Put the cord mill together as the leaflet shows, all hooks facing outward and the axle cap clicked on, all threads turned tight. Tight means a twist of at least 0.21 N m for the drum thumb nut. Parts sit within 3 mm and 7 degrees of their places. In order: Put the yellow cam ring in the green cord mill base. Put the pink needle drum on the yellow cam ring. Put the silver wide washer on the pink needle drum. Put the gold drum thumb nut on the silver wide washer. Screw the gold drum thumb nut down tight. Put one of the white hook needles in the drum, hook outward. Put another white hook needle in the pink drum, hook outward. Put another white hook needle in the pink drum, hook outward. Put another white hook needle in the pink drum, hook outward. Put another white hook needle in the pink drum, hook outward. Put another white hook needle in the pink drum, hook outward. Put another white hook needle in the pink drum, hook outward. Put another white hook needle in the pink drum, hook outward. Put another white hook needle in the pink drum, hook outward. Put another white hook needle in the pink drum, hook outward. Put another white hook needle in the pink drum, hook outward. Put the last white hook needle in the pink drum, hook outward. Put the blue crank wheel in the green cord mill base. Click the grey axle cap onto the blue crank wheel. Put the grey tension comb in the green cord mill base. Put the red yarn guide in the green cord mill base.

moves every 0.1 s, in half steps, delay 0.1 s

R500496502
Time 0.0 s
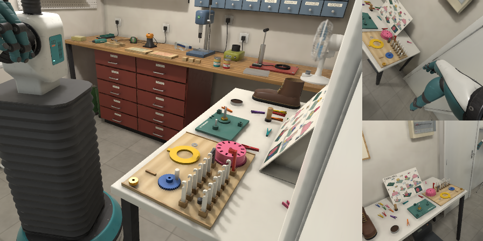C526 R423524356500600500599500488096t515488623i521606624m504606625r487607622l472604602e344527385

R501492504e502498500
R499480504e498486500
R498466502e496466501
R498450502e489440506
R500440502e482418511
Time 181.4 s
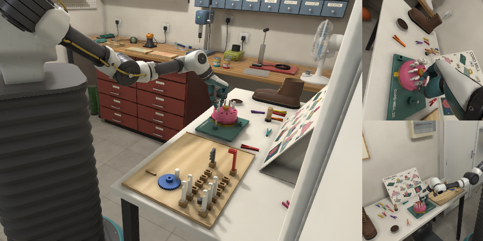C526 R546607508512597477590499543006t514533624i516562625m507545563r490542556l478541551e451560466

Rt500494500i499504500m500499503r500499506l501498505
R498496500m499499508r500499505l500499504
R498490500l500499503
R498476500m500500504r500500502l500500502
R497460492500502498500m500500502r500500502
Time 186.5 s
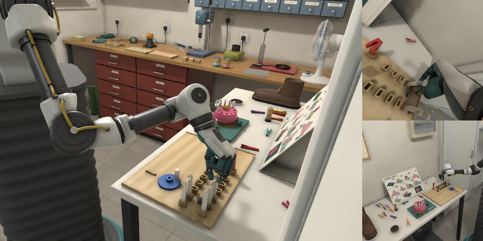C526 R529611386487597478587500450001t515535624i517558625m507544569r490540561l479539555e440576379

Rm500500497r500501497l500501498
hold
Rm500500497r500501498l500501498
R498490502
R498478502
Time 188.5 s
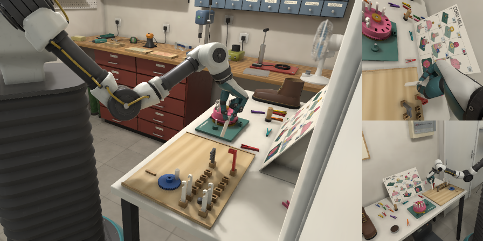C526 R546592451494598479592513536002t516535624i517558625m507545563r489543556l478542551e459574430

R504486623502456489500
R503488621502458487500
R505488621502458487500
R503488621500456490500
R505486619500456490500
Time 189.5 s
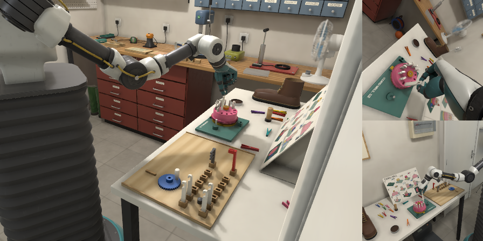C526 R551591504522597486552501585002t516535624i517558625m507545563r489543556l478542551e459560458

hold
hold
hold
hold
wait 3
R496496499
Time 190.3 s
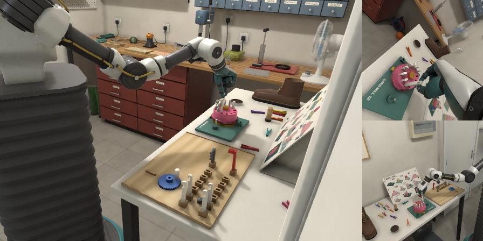C526 R551593504522597486552501585002t516535624i517558625m507545563r489543556l478542551e458561458

hold
hold
hold
R498500500502502498500
R500504498503502495500
R498510498503502495500
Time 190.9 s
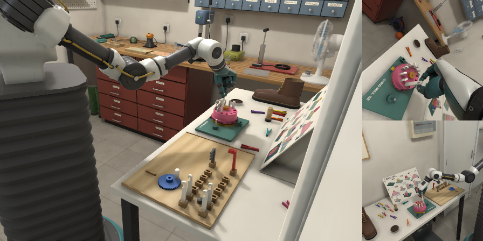C526 R551593504523596487553499585002t516535624i517558625m507545563r489543556l478542551e458562458

R498510498
R496508501
R496504501
R496502501
hold
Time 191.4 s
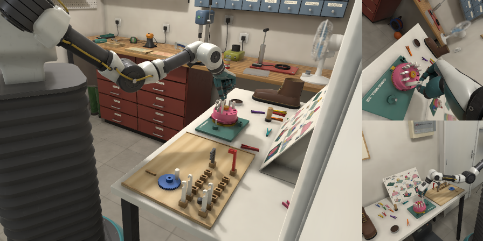C526 R551596503524596487553498585002t516535624i517558625m507545563r489543556l478542551e457563457

hold
R498496500
hold
R498504500
R498516500
R496532501
R496546501500498500500
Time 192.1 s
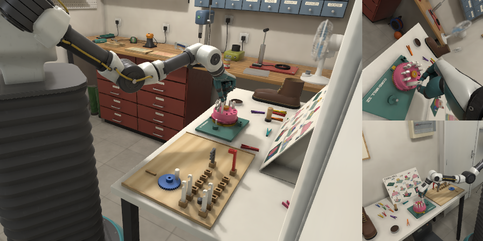C526 R551600503524596487553498585002t516535624i517558625m507545563r489543556l478542551e457563457

R492544503500510500500
R487528508500534500500
R481508518500554500500
R480500522500564498500
R481496522500562498500
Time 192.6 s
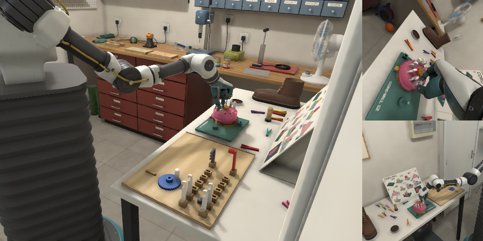C526 R548607505518597481576498565002t516535624i517558625m507545563r489543556l478542551e452564461

R487494519500550498500
R492496512500532498500t502508498i501492497
R497498505500514500500t501500500i500499500
Rt500498500i500502500
R498498498t500496500i500504500
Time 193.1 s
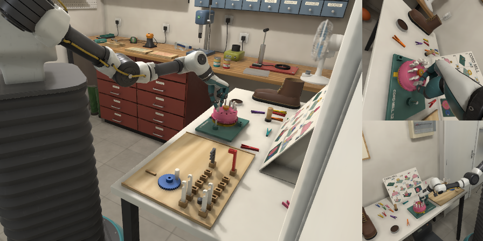C526 R547607508513597477590498544004t516533624i517559626m507545563r489543556l478542551e451561466

Rt499494500i499507500m500500502r500499502l500499501
Rt499494500i499507500m500501504r501497503l500500503
Rt500497500m500499504r500498506l500499503
R496492501t499499500m500498507r500499504l501498506
R496482501i499500500r500500503
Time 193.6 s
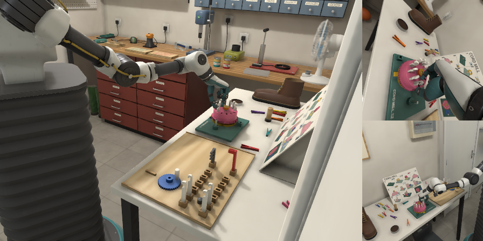C526 R547607508513596477590498544013t515527624i516567625m507544568r490540561l478540555e451561466

R496468499m499501504r500500502l500500503
R493452485500504500500m499500502r500500502l500500502
R488442466500510500500m500500502r500500502
R478460431500518500500m500500502r500500502
R470484400498524500500m500500502r500500502l501500501
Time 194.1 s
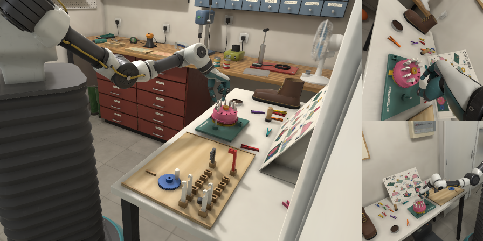C526 R545597501512597477592497539013t515527624i515567626m506543573r490540564l478539559e448565464

R465500382498528502500r500500502
R464500380500528500500
R465500382500528500500
R465500382498528502500
R467500382498528502500
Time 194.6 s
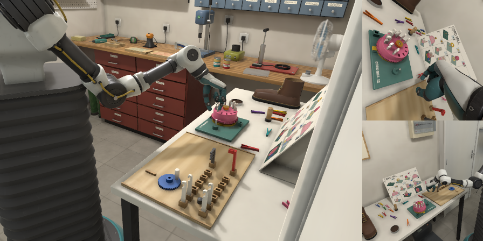C526 R536598472506597475599498516013t515527624i515567626m506543574r490540566l479539560e441578451

R466502380498530502500
R464502380498530502500
R465500382498528500500
R465500382498528500500
R465500382498528502500
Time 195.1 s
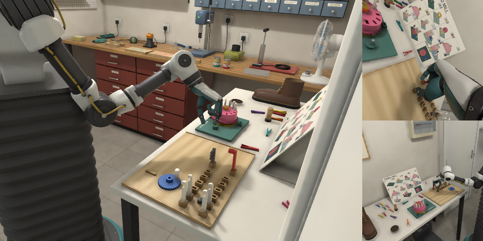C526 R528599442499597474600499492013t515527624i515567626m506543574r490540566l479539560e437587431

R465498382500528502500
R467498382500528500500
R467500382498528500500
R465500384498528502500
R465500382500528502500
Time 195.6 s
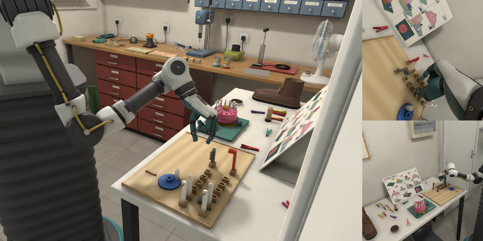C526 R519599412492597476595500468013t515527624i515567626m506543574r490540566l479539560e435587399

R467500384500528500500
R469504394500526500500
R474512411500522502500
R482520446500514502500
R492524479
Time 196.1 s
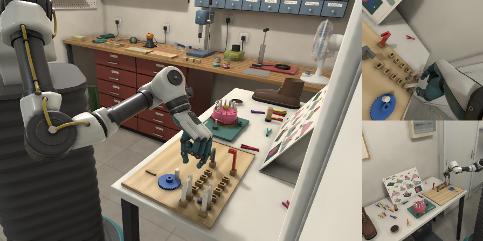C526 R512602388487597478587500450013t515527624i515567626m506543574r490540566l479539560e432568364

R498516500
R501506504498500500500
hold
hold
hold
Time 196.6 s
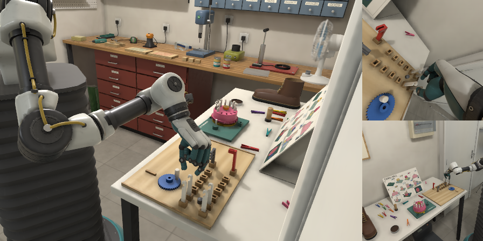C526 R512605388487597478586500450013t515527624i515567626m506543574r490540566l479539560e431570365

hold
hold
R501498506
R503498506
hold
hold
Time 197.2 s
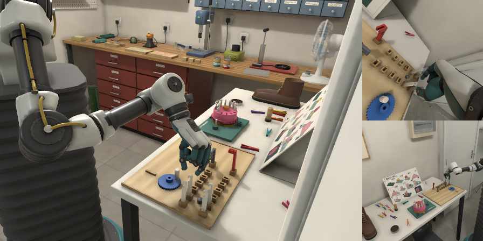C526 R512605388487597478586500450013t515527624i515567626m506543574r490540566l479539560e431571365

hold
R498506500500504500500
R496516501500508500500
R496524501
R496524503t500504500i500494500
R498516502
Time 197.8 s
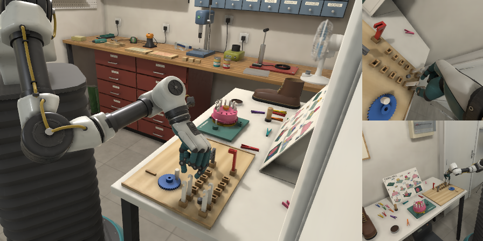C526 R512609387486597478584500446013t515527624i515567626m506543574r490540566l479539560e430574369

R498508502t500504500i500494500
R500500502t500504500i501494500
Ri501494500
Rt500503500i501494500
Ri501496498
